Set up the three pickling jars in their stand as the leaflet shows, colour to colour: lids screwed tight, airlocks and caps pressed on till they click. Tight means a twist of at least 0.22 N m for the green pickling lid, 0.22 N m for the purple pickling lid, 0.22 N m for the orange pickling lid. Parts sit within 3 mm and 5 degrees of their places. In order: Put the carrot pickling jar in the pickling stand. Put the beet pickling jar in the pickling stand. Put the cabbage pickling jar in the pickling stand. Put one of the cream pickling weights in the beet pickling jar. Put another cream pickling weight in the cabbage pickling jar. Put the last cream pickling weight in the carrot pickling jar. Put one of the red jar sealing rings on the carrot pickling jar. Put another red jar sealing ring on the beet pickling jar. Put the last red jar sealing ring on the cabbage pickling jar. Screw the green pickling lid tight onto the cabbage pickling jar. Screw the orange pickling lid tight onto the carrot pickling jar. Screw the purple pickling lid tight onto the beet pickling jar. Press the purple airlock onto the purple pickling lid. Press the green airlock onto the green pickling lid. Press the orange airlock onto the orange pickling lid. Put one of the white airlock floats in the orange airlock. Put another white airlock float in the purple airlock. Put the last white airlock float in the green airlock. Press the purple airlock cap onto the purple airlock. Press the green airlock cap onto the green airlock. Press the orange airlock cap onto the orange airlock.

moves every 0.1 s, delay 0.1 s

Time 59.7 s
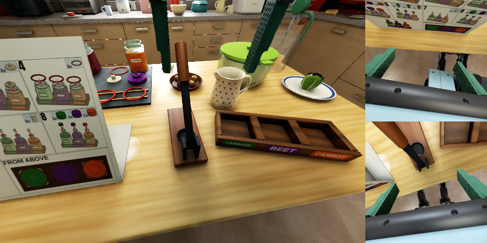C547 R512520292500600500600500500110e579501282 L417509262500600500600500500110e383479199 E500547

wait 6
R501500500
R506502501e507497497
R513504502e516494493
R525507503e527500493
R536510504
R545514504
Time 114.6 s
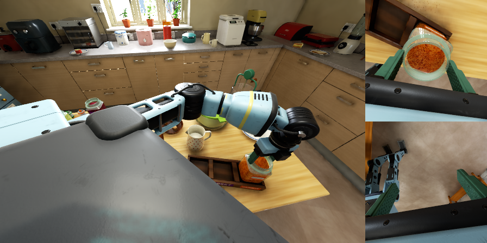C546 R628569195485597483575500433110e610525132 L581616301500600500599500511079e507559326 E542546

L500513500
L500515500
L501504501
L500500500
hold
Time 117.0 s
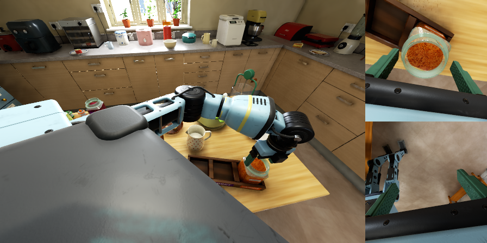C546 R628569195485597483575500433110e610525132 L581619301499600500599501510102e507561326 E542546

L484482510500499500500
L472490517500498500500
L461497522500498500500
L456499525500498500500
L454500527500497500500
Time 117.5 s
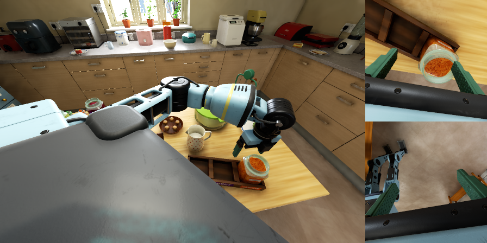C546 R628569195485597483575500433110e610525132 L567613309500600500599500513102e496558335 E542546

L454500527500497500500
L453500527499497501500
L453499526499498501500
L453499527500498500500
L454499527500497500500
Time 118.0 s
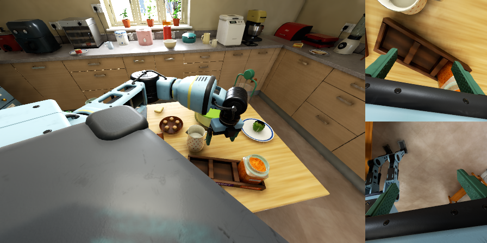C546 R628569195485597483575500433110e610525132 L542613324500600500598500518102e469558346 E542546

L454499527500497501500
L454500527500497501500
L453500527
L453499527500498500500
L453499527500497500500
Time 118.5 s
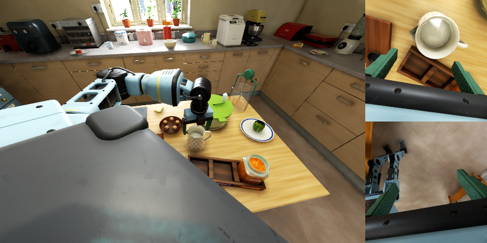C546 R628569195485597483575500433110e610525132 L517612339500600500597500522102e441556347 E542546

L454499526500497500500
L454499527500497501500
L454500527500497501500
L454500527500497500500
L454499527500497500500
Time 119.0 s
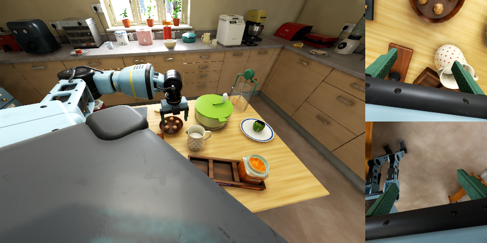C546 R628569195485597483575500433110e610525132 L492612354500600500596500528102e417553340 E542546

L453499527500498500500
L453500527500498500500
L454499527501497500500
L454499527501497500500
L454499527500497500500
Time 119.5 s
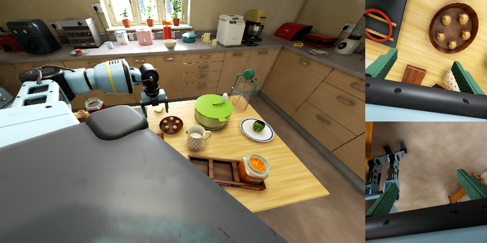C546 R628569195485597483575500433110e610525132 L466612369500600500595500532102e400549331 E542546

L454499527500497500500
L453500527500497500500
L453500527
L454499527501498501500
L454499527501497501500
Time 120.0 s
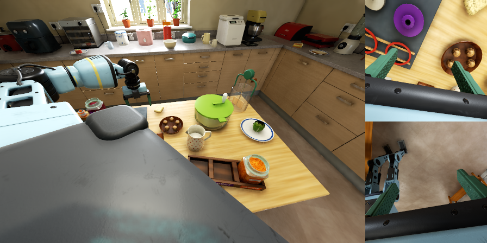C546 R628569195485597483575500433110e610525132 L441612384500600499593500536102e393546324 E542546

L454499526500497500500
L454499527500497500500
L455499527501497500500
L456500526
L461500523501498501500
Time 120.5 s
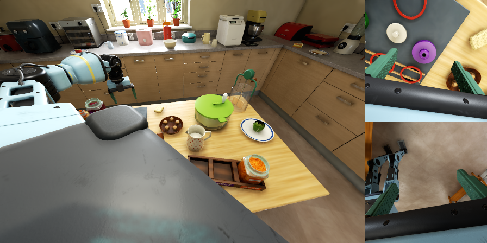C546 R628569195485597483575500433110e610525132 L416612399501600500591500541102e393546325 E542546

L468500518500498501500
L478500513
L486500509501499500500
L493500505
hold
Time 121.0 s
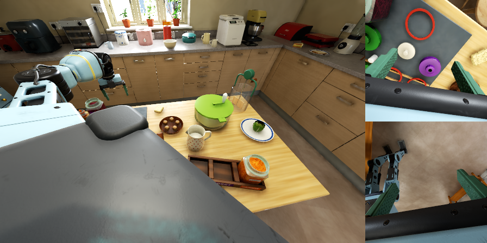C546 R628569195485597483575500433110e610525132 L403612407501600500590500544102e399549330 E542546

hold
hold
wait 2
L499499501
hold
hold
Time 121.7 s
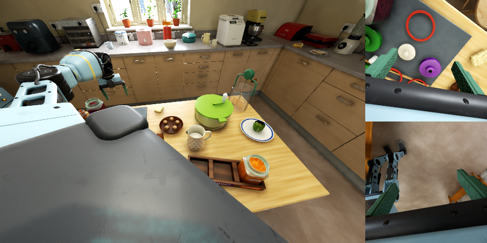C546 R628569195485597483575500433110e610525132 L403612408500600500590500544102e399549330 E542546

hold
B498502500
B493507500
B486514500
B478521499
L497501500 B473527499
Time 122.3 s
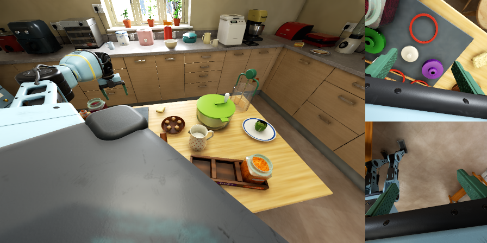C546 R627569195485597483575500433110e611525132 L402611408500600500590500544102e400549330 E542546

B469531499
B467533499
B466533499
B468532499
B471530500
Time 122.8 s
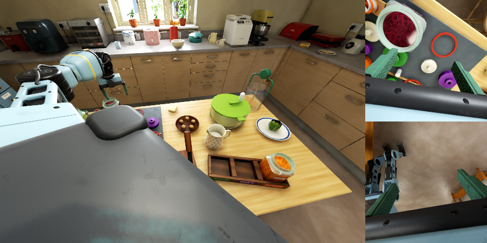C546 R628569195485597483575500433110e613525132 L403612408500600500590500544102e402549330 E542546

B475525500
B481519499
B488512499
B495505500
hold
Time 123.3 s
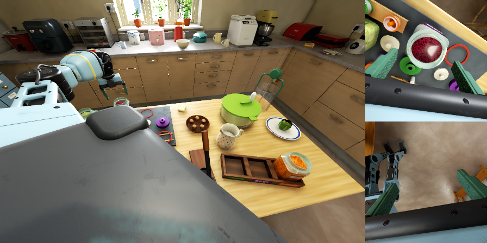C546 R628569194486598483575500433110e611525132 L403612408501600500590499544102e401549330 E542546

hold
hold
hold
hold
hold
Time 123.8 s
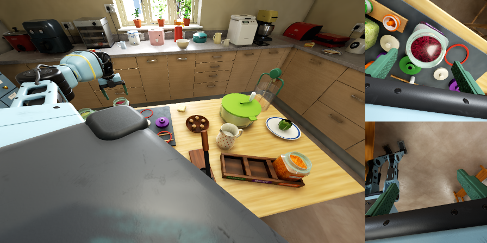C546 R628569195485597483575500433110e610525132 L403612408500600500590500544102e400549330 E542546

hold
L500506500
L500513500
L500519501
L501521501
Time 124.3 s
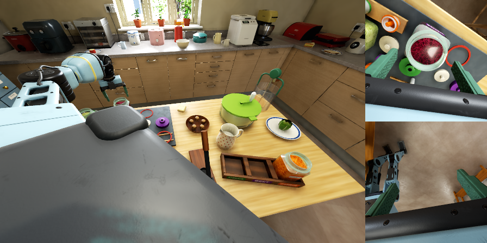C546 R628569195485597483575500433110e610525132 L403615408500600500590500544102e400549330 E542546

L501518501
L500512500
L500506500500500501500
hold
hold
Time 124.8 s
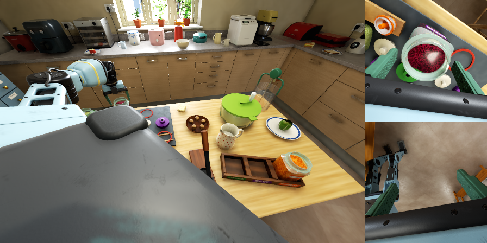C546 R628569195485597483575500433110e610525132 L403622408500600500590500544102e402552331 E542546

L500500500500500500468
hold
hold
hold
hold
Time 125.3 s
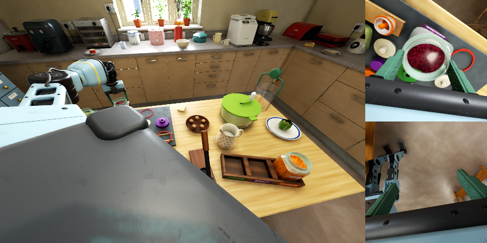C546 R628569195485597483575500433110e610525132 L403622408500600500590500544080e402552331 E542546

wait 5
L500501499
hold
hold
L500494499
L500487499
L502472499
L507462498501500499500
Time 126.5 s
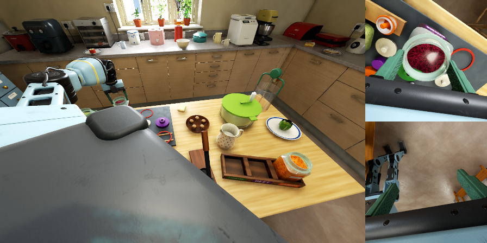C546 R628569194485597483575500433110e610525131 L403620407499600499590501544080e401551330 E542546

L519462498501501499500
L532472498
L544482499500502499500
L552487498
L555488494500502499500
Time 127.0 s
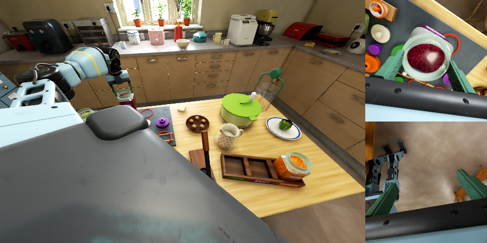C546 R628569194485597483575500433110e610525131 L418606407500600500591500542079e400548330 E542546

L554488490500502499500
L552488485500502500500
L551488482500503500500
L550488479
L549488477499502499500
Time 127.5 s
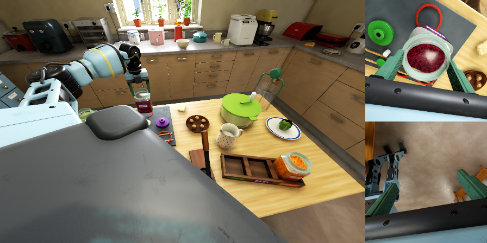C546 R628569194485597483575500433110e610525131 L447601399500600500592500538079e404549333 E542546

L548489475499502500500e511500507
L547489473500502500500e511498507
L547488472500502500500e513499508
L546489472500503500500
L546489472
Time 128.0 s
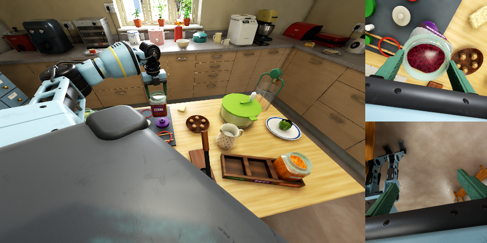C546 R628569194485597483575500433110e610525131 L472596385499600500594500535079e410549337 E542546

L546488472500502499500
L547488472499502499500
L546488472499502500500
L546488472500502500500
L547489472500502500500
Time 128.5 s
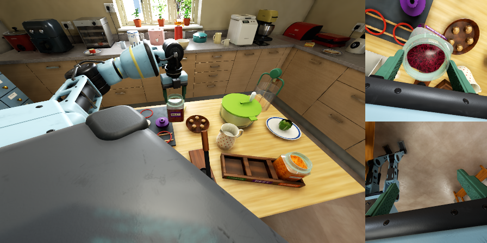C546 R627569194485597483575500433110e610525131 L497591370500600500595500532080e423551343 E542546

L547489471500503500500e537498509
L546489472e538496507
L546489472500502499500e540495506
L546491471500502500500e541490504
L546491471500502500500e542489502
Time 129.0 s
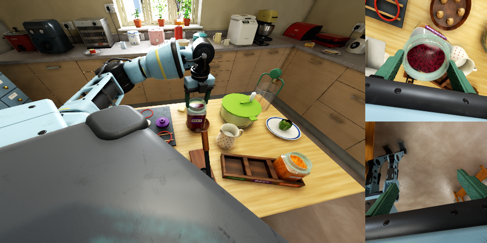C546 R628569195485597483575500433110e610525132 L522587354500600500596500528079e444550348 E542546

L547490472500502500500e544491499
L547494471500502500500e545490497
L546493471500502499500e544485494
L546494472500502499500e544488490
L546495472500502500500e547493487
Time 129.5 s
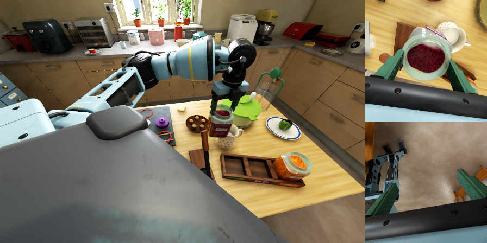C546 R627569194485597483575500433110e610525131 L547584338500600500597500525079e467544347 E542546

L546500472500502500500e547497484
L546504472500502500500e545500481
L546506472501503499500e544501478
L543512473e542504476
L541520474500502500500e539508474
